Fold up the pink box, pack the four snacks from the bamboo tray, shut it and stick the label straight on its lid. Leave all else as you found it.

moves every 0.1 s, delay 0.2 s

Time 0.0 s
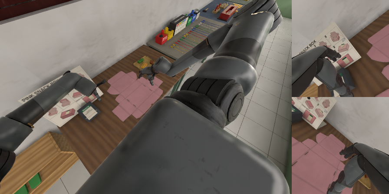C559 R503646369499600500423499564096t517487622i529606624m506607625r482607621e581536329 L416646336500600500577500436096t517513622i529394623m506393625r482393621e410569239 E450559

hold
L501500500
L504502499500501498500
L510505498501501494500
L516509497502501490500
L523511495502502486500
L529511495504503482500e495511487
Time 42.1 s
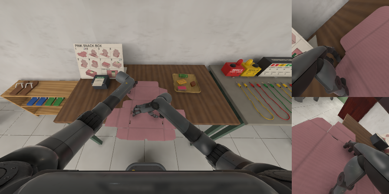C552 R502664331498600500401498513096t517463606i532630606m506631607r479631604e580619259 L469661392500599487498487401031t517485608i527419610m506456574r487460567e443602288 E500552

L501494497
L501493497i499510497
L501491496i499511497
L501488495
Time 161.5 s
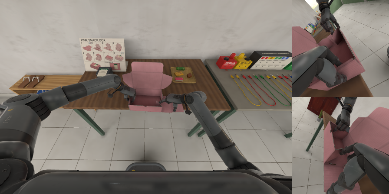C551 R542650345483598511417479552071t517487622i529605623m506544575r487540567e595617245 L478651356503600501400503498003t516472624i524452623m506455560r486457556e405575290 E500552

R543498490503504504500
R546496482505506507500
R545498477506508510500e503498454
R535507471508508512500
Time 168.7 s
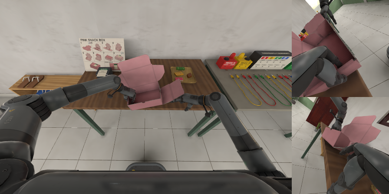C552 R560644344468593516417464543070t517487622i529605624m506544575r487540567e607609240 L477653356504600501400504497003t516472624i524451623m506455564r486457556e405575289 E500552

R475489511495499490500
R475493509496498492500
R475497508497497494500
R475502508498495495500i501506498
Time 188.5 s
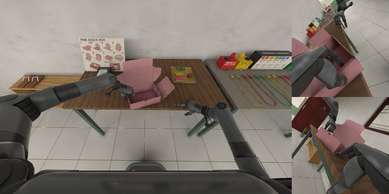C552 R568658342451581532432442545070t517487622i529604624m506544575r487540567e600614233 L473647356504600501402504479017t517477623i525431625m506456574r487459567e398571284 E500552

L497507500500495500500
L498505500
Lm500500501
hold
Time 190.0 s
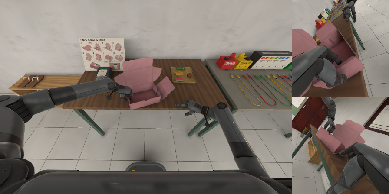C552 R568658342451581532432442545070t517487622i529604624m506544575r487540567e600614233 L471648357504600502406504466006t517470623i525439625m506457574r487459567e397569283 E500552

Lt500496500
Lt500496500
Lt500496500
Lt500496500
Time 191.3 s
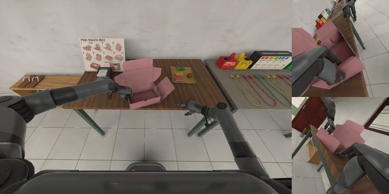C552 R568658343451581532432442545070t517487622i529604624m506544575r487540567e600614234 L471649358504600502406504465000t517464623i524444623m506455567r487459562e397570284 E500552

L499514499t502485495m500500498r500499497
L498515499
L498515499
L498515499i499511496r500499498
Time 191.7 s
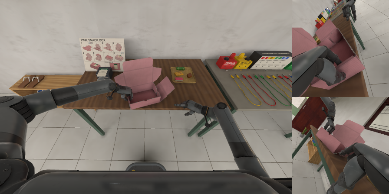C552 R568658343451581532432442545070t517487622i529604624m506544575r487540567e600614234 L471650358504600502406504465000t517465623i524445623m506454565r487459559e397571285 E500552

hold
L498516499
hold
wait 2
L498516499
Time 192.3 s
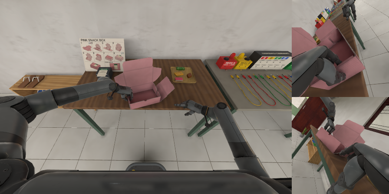C551 R568658343451581533432442545070t517487622i529604624m506544575r487540567e600614234 L472650359503600503406504465000t516466623i524446623m506454563r486458556e398571285 E500552

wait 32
R503494508497496496500
R508487514494492491500
R511483519493490488500
R510485521493489488500 L498517498
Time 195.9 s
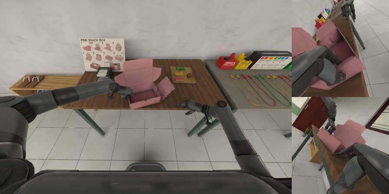C551 R570655345455585527427447543070t517487622i529604624m506544575r487540567e604612239 L472650359504600503406504465000t516466623i524446623m506454563r486458556e398571285 E500552

R508490530495489491500
R505497539497488495500
R503501545498488497500
R500502545499489498500
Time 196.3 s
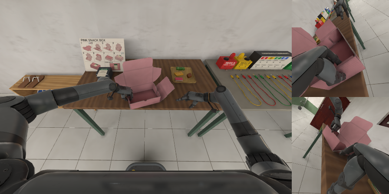C551 R574650356463592514414460532070t517487622i529604624m506544575r487540567e606605258 L472650359503600503406504465000t516466623i524446623m506454562r486458556e398571285 E500552

R494502541500491499500
R488501537500493499500 L497516498
R485500531500495499500
R483498526500495499500
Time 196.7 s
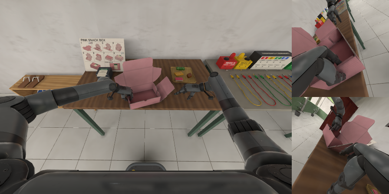C551 R571650372462592508410462519070t517487622i529604624m506544575r487540567e594594284 L472650358503600503406504465000t516466623i524446623m506454562r486458556e398571285 E500552

R481493517499495498500
R478489509499495498500
R478489503499496497500
R478488502499496497500
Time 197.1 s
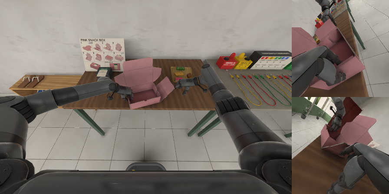C552 R563647379463593505408463512070t517487622i529604624m506544575r487540567e586586296 L472650358504600503406504465000t516466623i524446623m506454562r486458556e398571285 E500552

R478488502499497496500
R477489502499497495500
R478491501499498494500i500502499
R479492501499499493500i500503499e504503495 L498517498
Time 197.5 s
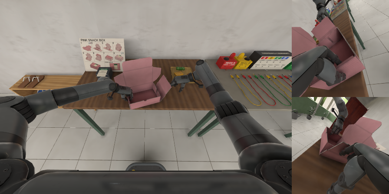C551 R555642378468595502406468508070t517487622i529603624m506544575r487540567e586589294 L472650358504600503406504465000t516466623i524446623m506454562r486458556e398571285 E500552

R479492500499500492500
R480492500499500492500i501505498
R486496501499500495500
Ri500503499
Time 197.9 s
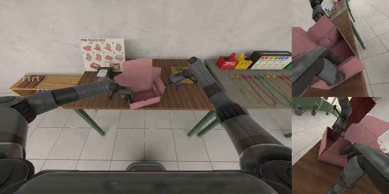C551 R545637377480598501402480507070t517487622i529604624m506544575r487540567e587591292 L472650359504600503406504465000t516466623i524446623m506454562r486458556e398571285 E500552

R499502503500500500500
Ri501505498
hold
hold
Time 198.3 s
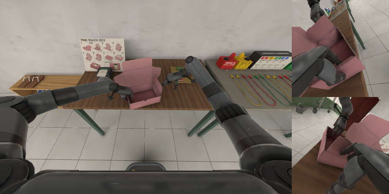C551 R544636377482598501402482507071t517487622i529606624m506544575r487540567e587591292 L472650359504600503406504465000t516466623i524446623m506454562r486458556e398571285 E500552

hold
hold
Ri500503499
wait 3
Ri500501499
hold
Ri500501500
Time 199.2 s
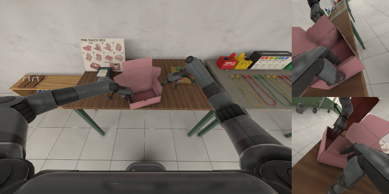C551 R544636377482598501402482507072t517487622i529607623m506544575r487540567e587591292 L472650359504600503406504465000t516466623i524446623m506454562r486458556e398571285 E500552

hold
Ri500500501
hold
Ri500499500
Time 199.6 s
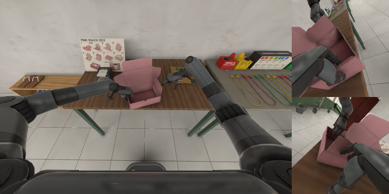C551 R544636377482598501402482507071t517487622i529607623m506544575r487540567e587591292 L472650359503600503406504465000t516466623i524446623m506454562r486458556e398571285 E500552

hold
hold
Ri501504498
Ri501506498
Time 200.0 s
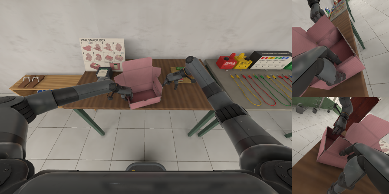C551 R544636377482598501402482507069t517487622i529602625m506544575r487540567e587591292 L472650359503600503406504465000t516466623i524446623m506454562r486458556e398571285 E500552

Ri501507498
hold
Ri501504498
hold
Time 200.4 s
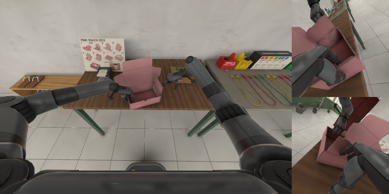C551 R544636377482598501402482507071t517487622i529605624m506544575r487540567e587591292 L472650359503600503406504465000t516466623i524446623m506454562r486458556e398571285 E500552

hold
Ri500502500
Ri500501500
hold
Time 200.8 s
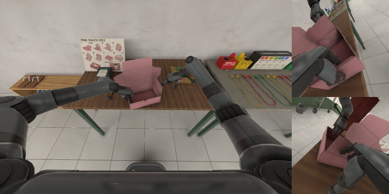C551 R544636377482598501402482507072t517487622i529607623m506544575r487540567e587591292 L472650359504600503406504465000t516466623i524446623m506454562r486458556e398571285 E500552

Ri500499500
hold
R496502502499499499500
R489502502499498497500
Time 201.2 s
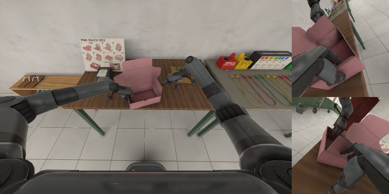C551 R544636377482598501402482507071t517487622i529607623m506544575r487540567e587591292 L472650359504600503406504465000t516466623i524446623m506454562r486458556e398571285 E500552

R482502502500497496500i500499500
R479502501500497495500i500498500
R478504501499496495500i500499500
R478508502499493495500i500501500
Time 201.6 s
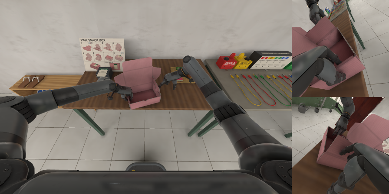C551 R540636377486599501401486504069t517487622i529601624m506544575r487540567e585591293 L472650359503600503406504465000t516466623i524446623m506454562r486458556e398571285 E500552

R480513502500491495500i500501500
R483516503500491495500i500502500
R488515503500493495500
R494510503500496497500i500501500
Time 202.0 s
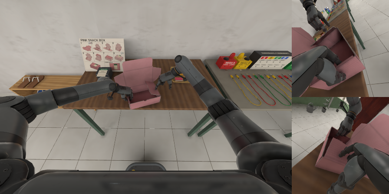C551 R533638377492600500400492496066t517487622i528596625m506544575r487540567e580589296 L472650359503600503406504465000t516466623i524446623m506454562r486458556e398571285 E500552

Ri500499500
hold
Ri500498501
hold
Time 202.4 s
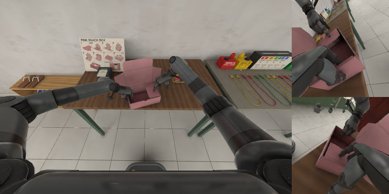C551 R530641377496600500401496489067t517487622i528597625m506544575r487540567e575587299 L472650359503600503406504465000t516466623i524446623m506454562r486458556e398571285 E500552

Ri500497501
hold
hold
hold
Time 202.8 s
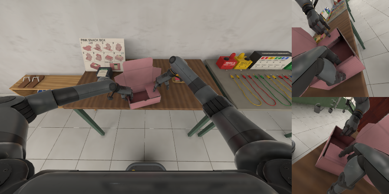C551 R530641377496600500401496489066t517487622i528595626m506544575r487540567e576587299 L472650359503600503406504465000t516466623i524446623m506454562r486458556e398571285 E500552

hold
hold
Ri500499500
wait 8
Ri500498500
hold
Ri500498501
Ri500498501
hold
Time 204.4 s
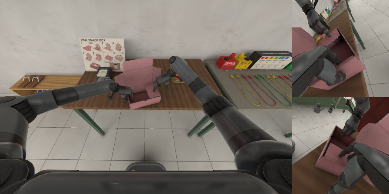C551 R530641377496600500401496489066t517487622i528595626m506544575r487540567e576587299 L472650359503600503406504465000t516466623i524446623m506454562r486458556e398571285 E500552

hold
hold
Ri500499500
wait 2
Ri500499500
Ri500499500
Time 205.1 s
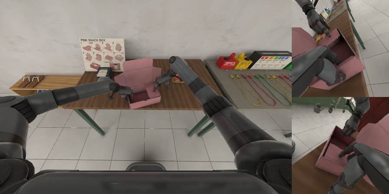C551 R530641377496600500401496489066t517487622i528595626m506544575r487540567e576587299 L472650359503600503406504465000t516466623i524446623m506454562r486458556e398571285 E500552

Ri500500501
Rt500505502i500499501
R500505502500499500500t500512502i500497500
R499508501500498500500i500501499
R499510502499497499500i500503498
R499511503499496499500t499504500i500505498
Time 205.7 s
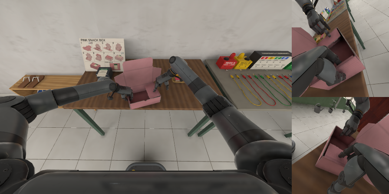C551 R530641377495600500401495488060t517492623i528593627m506544575r487540567e575587299 L472650359503600503406504465000t516466623i524446623m506454562r486458556e398571285 E500552

R499511504500495499500t499504500i500504498
R498512504500495499500t500505500i501505498
R499510505500495499500t500504500i501508498
R501508505500495499500t500504500
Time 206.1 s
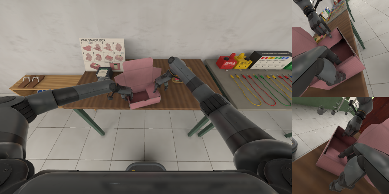C551 R529644377495600499402495483051t517501624i528593627m506544575r487540567e572586300 L472650359503600503406504465000t516466623i524446623m506453562r486458556e398571285 E500552

R502505506500495499500t500504500
R501504505499496499500t500504500
R501504504499497499500t500504500i500501500
R502504504t500503500
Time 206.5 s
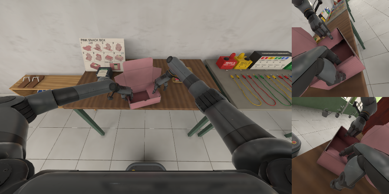C551 R529645378495600499403495475050t517506624i529601625m506544575r487540567e566581304 L472650359503600503406504465000t516466623i524446623m506454562r486458556e398571285 E500552

R503504503t500503500
R503504503t500503500i500499500
R501504503t500503500i500501500
R499504502
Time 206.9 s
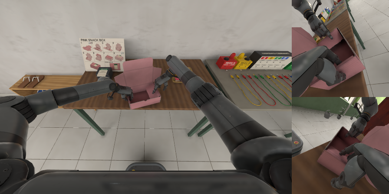C551 R530645378496600498404495473048t517510624i529604624m506544575r487540567e562577306 L472650359503600503406504465000t516466623i524446623m506453562r486458556e398571285 E500552

R498504502t500502500
R498504502t500502500
R497503502
R497503501
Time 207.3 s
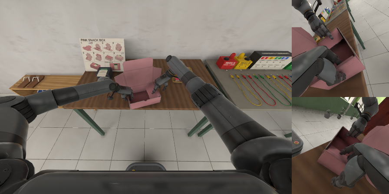C551 R529646378496600498404496473046t517513624i529606623m506544575r487540567e562578305 L472650359503600503406504465000t516466623i524446623m506453562r486458556e398571285 E500552

R498503502t500501500
R498503502
R497502502t500498500i500493502
R497503501t500503499i499489503m500500499r500500498
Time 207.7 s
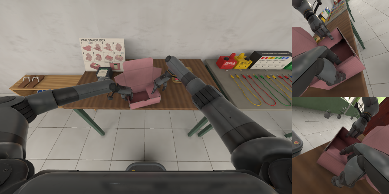C551 R528646378496600498404496473044t517514624i529606623m506544575r487540567e563579305 L472650359503600503406504465000t516466623i524446623m506454562r486458556e398571285 E500552

R497503502t500509499i499484504m500500497r500500497
R498503502t501514498i499481503r500500497
R498503502t500507499i499487502m500500497r500500497
R499503502t500499500i500496500m500500497r500500497
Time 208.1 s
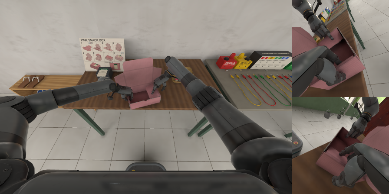C551 R527646377496600498404496473035t517520623i528597626m506544573r487540565e563580304 L472650359503600503406504465000t516466623i524446623m506453562r486458556e398571285 E500552

R499503502t499495501m500500497
R498503502t500497501i500498500r500501498
R497503501500500500500i500497500r500501500
R497503501t500501500i500497500
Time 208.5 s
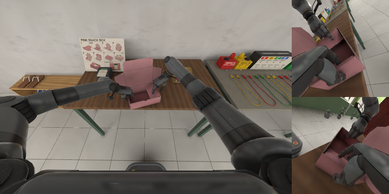C551 R526646377496600499404496473031t517521623i528593626m506544569r487540561e564581304 L472650359503600503406504465000t516466623i524446623m506453562r486458556e398571285 E500552

R497503501i500497500
R497503502t500502500m500500501
R497503502
Ri500498500
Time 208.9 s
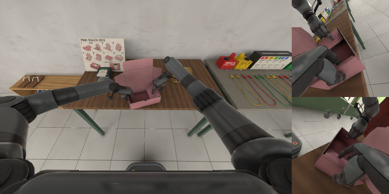C551 R525646376496600499404495473029t517522623i527590626m506544569r487541562e565582303 L472650359503600503406504465000t516466623i524446623m506453562r486458556e398571285 E500552

Rt500501500
R500503502t500501500i500498500
R501503503t500502500
R502503503
Ri500497500
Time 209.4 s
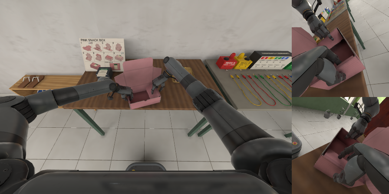C551 R524646376496600499404495473026t517523623i527588626m506544570r487541562e565582303 L472650359503600503406504465000t516466623i524446623m506453562r486458556e398571285 E500552

hold
Rt500501500
Ri500496500
hold
Rt500501500i500495500
hold
Rt500502500
Ri500495500
hold
Rt500501500i500494500
Rt500501499
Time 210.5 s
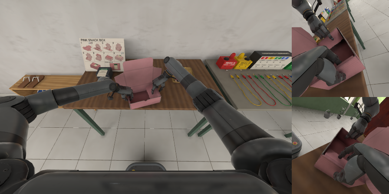C551 R525646376496600499404495473022t518528623i527588625m506544570r487541562e565582303 L472650359503600503406504466000t516466623i524446623m506453562r486458556e398571285 E500552

Rt500502499i500494500
hold
hold
hold
Ri500494500
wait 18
R502503503
R504504504t500501500m500500501r500500501
R505505504
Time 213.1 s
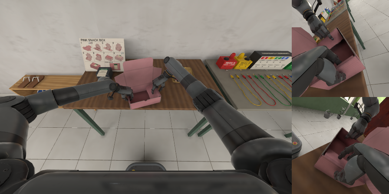C551 R525646376496600499404495473019t518529622i527587625m506544570r487541562e565582303 L472650359504600503406504466000t516466623i524446623m506453562r486458556e398571285 E500552

R505505504m500500501r500500501
R504504504
R503503504r500500501
Rt499500500
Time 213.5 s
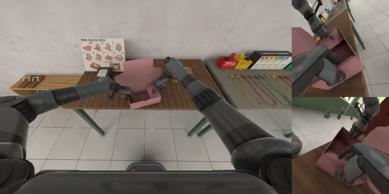C551 R526647377495600499404495473019t518530622i527588625m506544571r487541562e564581304 L472650359504600503406504466000t516466623i524446623m506453562r486458556e398571285 E500552

hold
hold
hold
hold
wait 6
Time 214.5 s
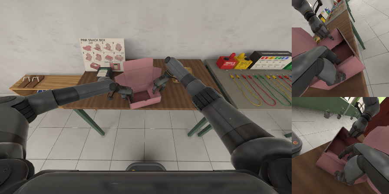C551 R527647377495600499404495473019t517530622i527588625m506544571r487541563e563581304 L472650359504600503406504466000t516466623i524446623m506453562r486458556e398571285 E500552

hold
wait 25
R502502503501500495500
R502502503503501490500
R503502503504501486500
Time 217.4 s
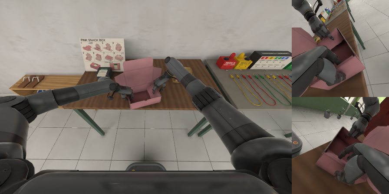C551 R527647377498600499404498473019t517530622i527588625m506544571r487541563e564581304 L472650359504600503406504466000t516466623i524446623m506453562r486458556e398571285 E500552

R503502503504501484500
R502502504504501483500
R502502503504501484500
R502502503504501485500
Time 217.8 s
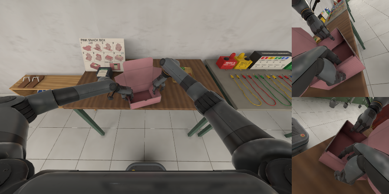C551 R528646377516599505405517475019t517530622i527588625m506544571r487541563e567584302 L472650359504600503406504466000t516466623i524446623m506453562r486458556e398571285 E500552

R502502503503500485500
R502501504503500485500
R503502504503501485500
R504503504503501487500e497496502 L495518498
